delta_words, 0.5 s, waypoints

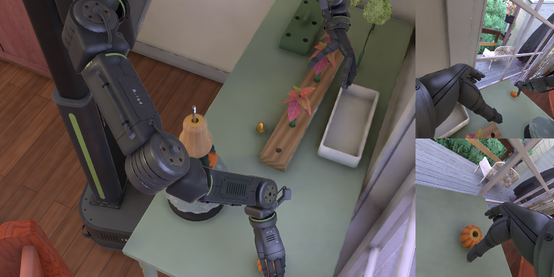R 164 1106 423, 0 100 0, 33 0 -94, 81, tips 13 -11 103, 18 89 104, 3 90 105, -11 90 102, -24 88 86. L 305 853 800, -53 59 -60, -76 -2 65, 81, tips 12 11 103, 18 -88 105, 3 -90 105, -11 -90 102, -24 -88 86. Base. Camera 1179, 0 82 58, 100 0 0

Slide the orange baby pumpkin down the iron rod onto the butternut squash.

R right 1 down 34 near 1 tipaway 0 close 9t499508502i500491501m500492500r500491500l500494503 L right 0t500500500i500499499m500500500r500500500l500500500 B500500500
